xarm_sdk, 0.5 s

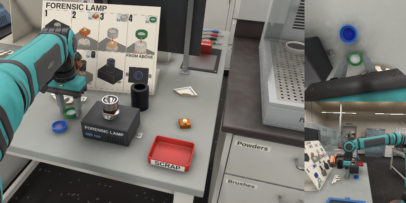R 569 432 20, 0 0 -100, -38 92 0, 43. Camera 156 -203 561, 65 50 -57, 62 -79 2
arm.set_servo_cartesian([568.8, 431.7, 19.7, -179.8, -0.2, -157.6])
arm.set_gripper_position(333)

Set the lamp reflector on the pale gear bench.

arm.set_servo_cartesian([569.1, 431.2, 18.5, -179.8, -0.2, -157.6])
arm.set_gripper_position(464)
